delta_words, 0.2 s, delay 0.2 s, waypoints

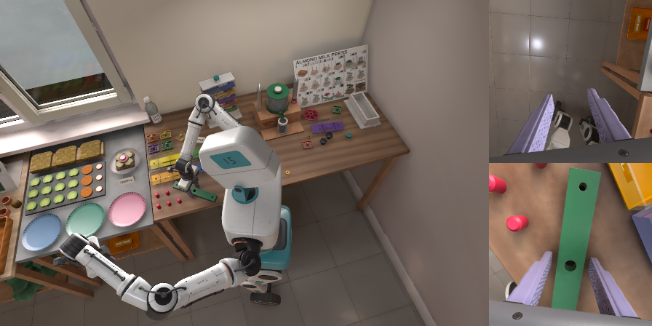R -344 1373 718, 0 100 0, 37 0 93, 57. L -547 1083 257, 0 100 0, -47 0 88, 53. Base. Camera 1391, -5 84 54, 100 5 0

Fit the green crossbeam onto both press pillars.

R up 3 tipaway 0 close 26 L right 0 tipaway 0 B500500500
